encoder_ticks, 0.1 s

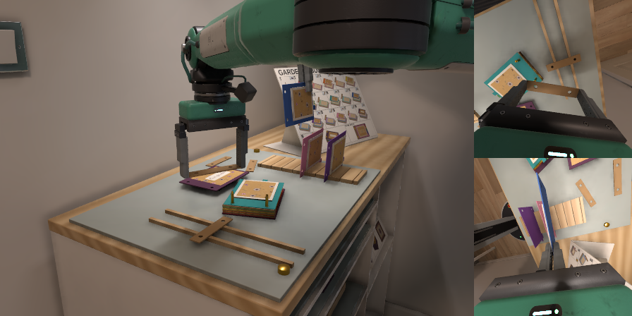R joints 104 14 -96 85 -67 91 -19, 565 21 226, -16 2 -99, 99 -1 -16, 4. L joints 104 73 -108 106 93 -85 10, 529 444 122, -1 0 -100, 40 92 0, 104. Torso joints 639. Base. Camera 94 936 335, 59 -76 -29, -79 -61 0
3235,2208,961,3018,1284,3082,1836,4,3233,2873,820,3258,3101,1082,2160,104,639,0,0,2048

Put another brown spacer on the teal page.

3219,2202,975,2997,1353,3107,1888,0,3232,2858,833,3294,3105,1075,2108,98,639,0,0,2048
